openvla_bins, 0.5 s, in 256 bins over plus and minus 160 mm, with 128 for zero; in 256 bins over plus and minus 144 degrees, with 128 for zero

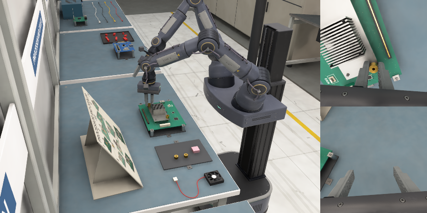R -121 -166 1802, -50 86 5, -63 -41 67, 78. L -56 -14 1643, 0 86 51, -98 -11 19, 17. Base. Camera 908, 0 -86 -52

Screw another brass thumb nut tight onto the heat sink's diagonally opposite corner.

128 128 128 128 128 128 180 128 128 128 128 174 156 0 128 128 128
